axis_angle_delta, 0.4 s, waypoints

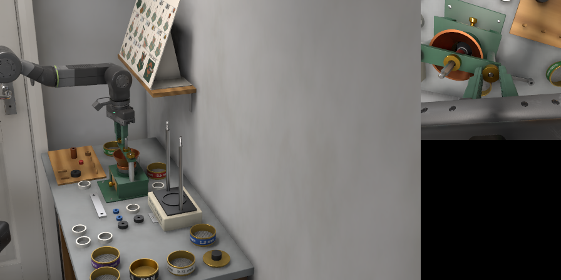R 388 -471 168, 0 0 -100, 59 81 0, 25. Base. Camera -1303 -1129 989, 89 18 -42, 21 -98 2

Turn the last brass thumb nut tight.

position: 0.0 0.0 0.1; rotation: 0.12 0.06 0.99 0.5; gripper: 3.5
base: 0.0 0.0 0.0
